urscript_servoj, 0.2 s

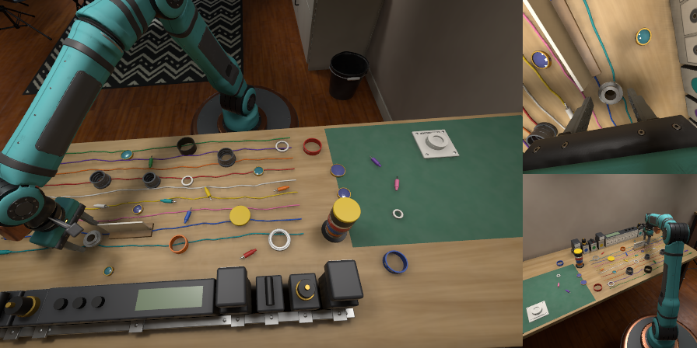R joints 26 20 90 0 69 72, 762 -344 801, 0 1 -100, 99 -14 0, 62. Base. Camera 961 160 1432, -52 -5 -85, -2 100 -5
servoj([0.4575, 0.3569, 1.5765, 0.0041, 1.2083, 1.2541])
rq_move(112)
set_base([0.000, 0.000, 0.0000])

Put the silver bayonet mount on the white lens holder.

servoj([0.4573, 0.3658, 1.5971, 0.0042, 1.1788, 1.2543])
